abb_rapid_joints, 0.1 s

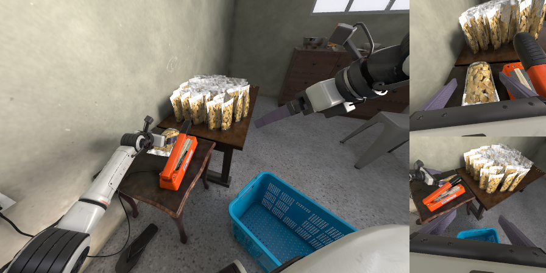R joints 50 116 -23 138 -81 61 34, 395 -369 795, 68 2 -73, 7 -100 4, 128. L joints 54 -7 -34 47 -157 39 -6, 766 -52 557, 74 -41 -53, -54 -84 -11, 128. Torso joints 16. Head -23 38. Camera 150 -34 998, 73 -31 -61, -39 -92 0
T_ROB_R: MoveAbsJ [50.5,116.2,-23.0,137.6,-80.9,60.9,33.7], vmax, fine, tool0;
T_ROB_R: g_MoveTo 128.0;
T_ROB_L: MoveAbsJ [54.4,-6.9,-34.0,46.9,-157.4,39.4,-6.3], vmax, fine, tool0;
T_ROB_L: g_MoveTo 128.0;
Set_torso [15.7];
Set_head [-23.0,37.8];

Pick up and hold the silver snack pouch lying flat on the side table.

T_ROB_R: MoveAbsJ [50.5,116.2,-23.3,137.7,-81.1,60.7,33.9], vmax, fine, tool0;
T_ROB_L: MoveAbsJ [54.3,-6.9,-34.0,46.8,-157.4,39.2,-6.3], vmax, fine, tool0;
Set_torso [16.6];
